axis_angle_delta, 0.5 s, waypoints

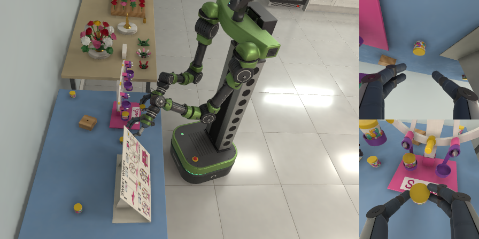R 559 -10 95, 70 -8 -71, -5 -100 6, 31, tips 0 -24 145, 12 25 146, -12 24 146. L 696 175 111, 75 -10 -65, 7 100 -6, 51, tips 0 35 145, 12 -34 146, -12 -34 147. Base. Camera 1037 1303 1495, -34 -59 -73, -92 38 13

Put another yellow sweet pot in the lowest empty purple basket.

right position: -0.2 -2.8 0.6; rotation: -0.19 0.01 -0.98 6.8; gripper: 1.6; thumb: 0.0 1.0 -0.3; index: 0.0 -0.9 -0.3; middle: 0.0 -1.0 -0.3
left position: 0.6 -0.6 -2.0; rotation: 0.85 0.15 -0.50 3.9; gripper: 5.2; thumb: 0.0 0.0 0.0; index: 0.0 0.0 0.0; middle: 0.0 0.1 0.0
